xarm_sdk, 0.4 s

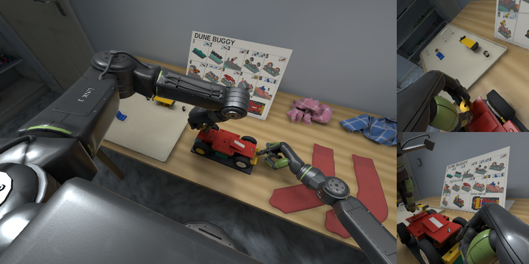R 443 -67 76, -4 84 -53, 90 27 35, 0, tips 21 44 80, 17 46 124, 6 43 75, -10 40 66, -22 39 60. L 447 156 118, 0 0 -100, -21 -98 0, 16, tips 14 -32 125, 24 -63 126, 6 -61 125, -10 -43 56, -22 -42 51. Base. Head 22 55. Camera 90 27 624, 53 22 -82, 38 -93 0
right.set_servo_cartesian([443.2, -66.5, 76.3, 146.4, -50.2, 133.9])
right.set_gripper_position(0)
right.move_thumb(20.9, 44.1, 80.4)
right.move_index(17.4, 46.4, 124.1)
right.move_middle(5.7, 43.1, 74.6)
right.move_ring(-9.8, 40.3, 66.2)
right.move_little(-22.4, 39.0, 59.6)
left.set_servo_cartesian([446.7, 156.1, 117.6, 180.0, -0.2, -12.2])
left.set_gripper_position(139)
left.move_thumb(14.3, -31.6, 124.6)
left.move_index(23.7, -63.3, 125.7)
left.move_middle(5.6, -61.2, 124.7)
left.move_ring(-10.0, -42.7, 56.0)
left.move_little(-22.0, -41.9, 50.9)
base.move(0.0, 0.0, 0.0)
head.move(22.3, 54.7)

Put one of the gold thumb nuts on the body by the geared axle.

right.move_thumb(20.9, 43.7, 79.7)
right.move_index(17.0, 47.0, 124.6)
right.move_middle(5.9, 43.6, 74.9)
right.move_ring(-9.8, 40.3, 66.1)
right.move_little(-22.4, 39.0, 59.5)
left.set_servo_cartesian([444.3, 157.8, 114.5, 180.1, 0.5, -12.6])
left.set_gripper_position(10)
left.move_thumb(16.5, -46.5, 120.4)
left.move_index(22.1, -53.3, 122.7)
left.move_middle(5.5, -57.2, 123.1)
left.move_ring(-10.1, -42.9, 55.8)
left.move_little(-21.5, -41.5, 50.9)
base.move(0.0, 0.1, 0.0)
